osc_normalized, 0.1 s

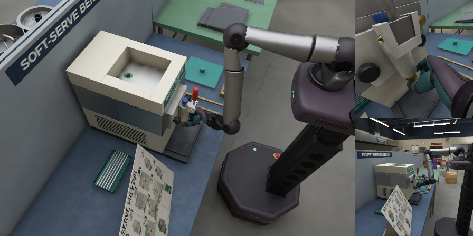R 539 150 162, 71 32 -63, 44 -90 4, 14, tips 16 26 124, 16 65 125, 6 45 63, -10 43 56, -22 41 51. Base. Camera 405 802 1188, 14 -53 -83, -95 -31 4

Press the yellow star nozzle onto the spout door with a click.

[0.002, 0.002, 0.011, 0.008, -0.006, 0.000, 1.00, 0.000, 0.000, 0.000, 0.000, 0.000, 0.000, 0.000, 0.000, 0.000, 0.000, 0.000, 0.000, 0.000, 0.000, 0.000, 0.000, 0.000, 0.000]
